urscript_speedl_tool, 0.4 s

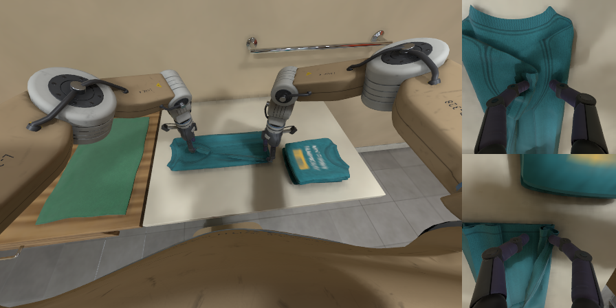R 152 550 351, 1 100 -8, 13 -8 -99, 33, tips 0 -25 146, 0 24 147. L -165 546 398, -1 100 9, -12 -9 99, 33, tips 0 25 146, 0 -24 147. Base. Head -7 57. Camera 1376, 0 84 53, 100 0 0

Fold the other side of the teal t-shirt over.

speedl(in_tool([-0.001, -0.021, 0.000, 0.00, 0.00, 0.00]), a=5) # right
rq_move(163) # right
set_thumb([0.000, -0.013, 0.000]) # right
set_index([0.000, 0.012, 0.000]) # right
speedl(in_tool([0.001, 0.022, 0.002, -0.05, 0.02, 0.00]), a=5) # left
rq_move(163) # left
set_thumb([0.000, 0.013, 0.000]) # left
set_index([0.000, -0.013, 0.000]) # left
set_base([0.000, 0.000, 0.000])
set_head([0.00, 0.00])
